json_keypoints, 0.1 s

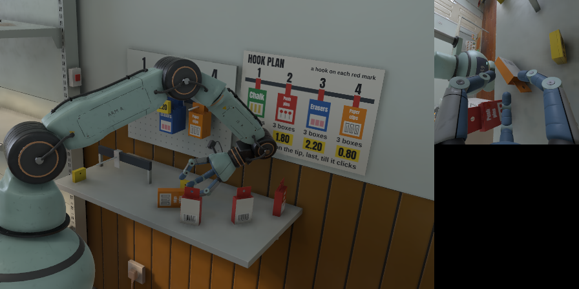R 395 -130 74, -53 65 -54, 37 -39 -84, 45, tips 0 -31 147, 26 15 147, -26 15 147. Base. Camera -575 -799 626, 81 48 -34, 53 -85 6
{"arm": {"points": [458.6, -208.1, 138.1, 382.7, -116.8, 101.2, 406.7, -142.5, 46.1], "thumb": [0.0, -30.7, 146.7], "index": [26.5, 15.4, 146.5], "middle": [-26.4, 15.4, 146.7]}, "base": [0.0, 0.0, 0.000]}

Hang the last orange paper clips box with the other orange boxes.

{"arm": {"points": [460.1, -205.9, 130.2, 383.3, -113.3, 98.3, 404.3, -138.5, 41.8], "thumb": [0.0, -30.7, 146.8], "index": [26.7, 15.6, 146.6], "middle": [-26.7, 15.6, 146.8]}, "base": [-0.1, 0.1, 0.000]}
